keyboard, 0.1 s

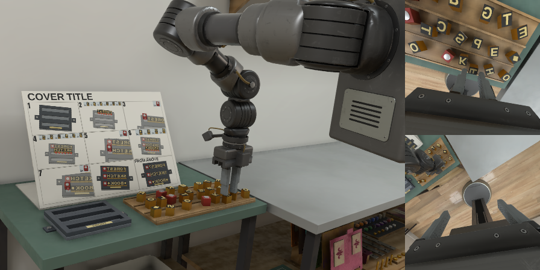R 341 -21 1029, 0 100 0, 93 0 37, 110. L 111 382 1106, 0 100 -1, 71 0 70, 26. Camera 430, 2 21 98, 100 -10 0

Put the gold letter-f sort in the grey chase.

L> f4
